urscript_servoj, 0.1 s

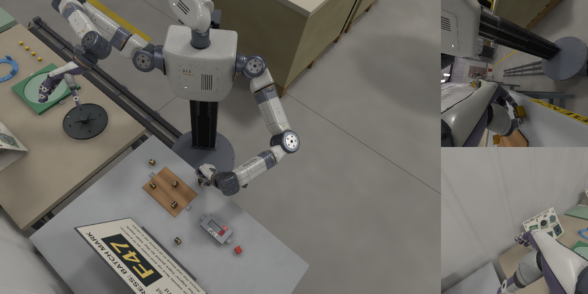R joints 28 123 8 134 77 -88 141, 412 -425 427, 74 -3 -67, 3 -100 9, 96, tips 15 -12 123, 21 106 124, 4 106 125, -13 107 122, -28 104 102. L joints 55 32 -60 90 107 -90 -124, 469 49 23, 14 -51 -85, 96 26 0, 10, tips 15 -29 124, 16 -64 125, 6 -44 73, -10 -40 65, -21 -39 58. Torso joints 703. Base. Camera 1008 122 1251, -50 0 -86, -9 100 5
servoj([0.4805, 2.1526, 0.1445, 2.3339, 1.3466, -1.5308, 2.4685]) # right
rq_move(0) # right
set_thumb([0.015, -0.012, 0.123]) # right
set_index([0.021, 0.106, 0.124]) # right
set_middle([0.004, 0.106, 0.125]) # right
set_ring([-0.013, 0.107, 0.122]) # right
set_little([-0.028, 0.104, 0.102]) # right
servoj([0.9556, 0.5501, -1.0415, 1.5640, 1.8650, -1.5681, -2.1691]) # left
rq_move(229) # left
set_thumb([0.015, -0.029, 0.124]) # left
set_index([0.016, -0.064, 0.125]) # left
set_middle([0.006, -0.044, 0.073]) # left
set_ring([-0.010, -0.040, 0.065]) # left
set_little([-0.021, -0.039, 0.058]) # left
set_torso([0.703])
set_base([0.000, 0.000, 0.0000])

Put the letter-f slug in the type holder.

servoj([0.9571, 0.5520, -1.0385, 1.5664, 1.8658, -1.5651, -2.1607]) # left
rq_move(255) # left
set_thumb([0.016, -0.041, 0.122]) # left
set_index([0.017, -0.052, 0.122]) # left
set_middle([0.006, -0.044, 0.070]) # left
set_ring([-0.010, -0.040, 0.062]) # left
set_little([-0.020, -0.039, 0.056]) # left
set_base([0.000, 0.000, 0.0002])
